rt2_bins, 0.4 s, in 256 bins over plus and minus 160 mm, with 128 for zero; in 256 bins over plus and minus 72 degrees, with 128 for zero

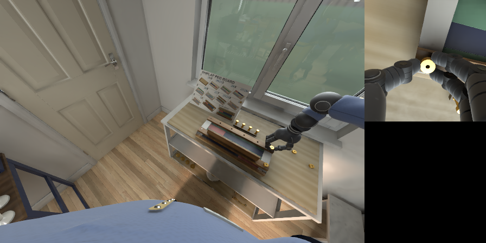R 619 -455 829, 1 1 -100, 25 97 1, 14, tips 0 -18 176, 15 19 177, -15 18 178. Base. Camera 131 9 1516, 63 15 -76, 23 -97 -1

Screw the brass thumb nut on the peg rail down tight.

0 126 129 128 128 128 56 255 128 128 128 128 128 128 128 128 128 128 128 128
